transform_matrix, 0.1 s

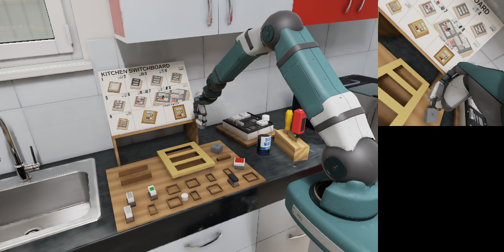R 121 -648 198, 2 -1 -100, 4 -100 1, 26, tips 14 18 124, 16 73 126, 6 45 64. Base. Camera 542 288 652, -33 -85 -42, -92 39 -6
matrix: 0.999 0.044 0.020 0.121 0.045 -0.999 -0.013 -0.648 0.019 0.014 -1.000 0.198; gripper: 0.026; thumb: 0.014 0.018 0.124; index: 0.016 0.073 0.126; middle: 0.006 0.045 0.064
base: 0.000 0.000 0.000

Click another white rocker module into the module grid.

matrix: 0.999 0.044 0.019 0.121 0.044 -0.999 -0.013 -0.648 0.019 0.014 -1.000 0.198; gripper: 0.011; thumb: 0.014 0.026 0.123; index: 0.016 0.065 0.125
base: -0.064 0.000 0.000
